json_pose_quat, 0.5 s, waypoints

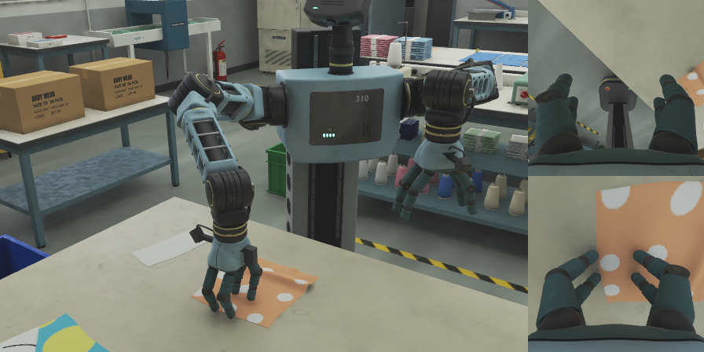R 576 -355 16, 0 0 -100, -73 69 0, 45, tips 19 -31 131, 19 31 131, -19 31 131, -19 -31 131. L 569 30 166, 0 0 -100, 0 -100 0, 112, tips 19 66 131, 19 -66 131, -19 -66 131, -19 66 131. Camera 1412 -423 593, -92 14 -37, 16 99 -2
{"right": {"position": [0.576, -0.355, 0.016], "rotation": [0.002, 0.397, -0.918, 0.000], "gripper": 0.045, "thumb": [0.019, -0.031, 0.131], "index": [0.019, 0.031, 0.131], "middle": [-0.019, 0.031, 0.131], "ring": [-0.019, -0.031, 0.131]}, "left": {"position": [0.569, 0.030, 0.166], "rotation": [0.001, -1.000, 0.000, 0.001], "gripper": 0.112, "thumb": [0.019, 0.066, 0.131], "index": [0.019, -0.066, 0.131], "middle": [-0.019, -0.066, 0.131], "ring": [-0.019, 0.066, 0.131]}}

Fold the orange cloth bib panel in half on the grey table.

{"right": {"position": [0.576, -0.355, 0.012], "gripper": 0.036, "thumb": [0.019, -0.026, 0.131], "index": [0.019, 0.026, 0.131], "middle": [-0.019, 0.026, 0.131], "ring": [-0.019, -0.026, 0.131]}}
